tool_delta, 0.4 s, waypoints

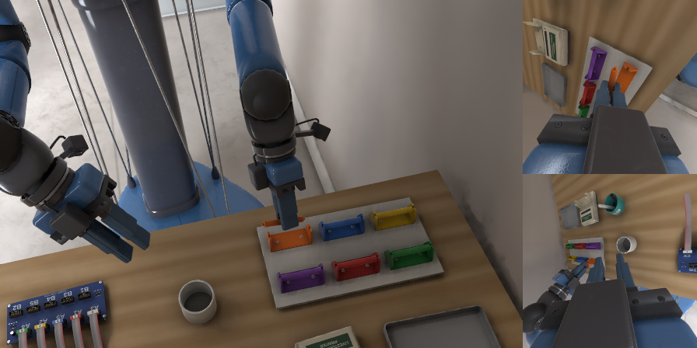R -184 622 334, 62 76 -20, -77 56 -30, 24. L 35 743 446, 16 89 -43, -34 45 83, 9. Camera 833, -1 81 59, 100 1 0

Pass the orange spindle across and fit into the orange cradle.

R500500500500500500500 L491515525503489513491
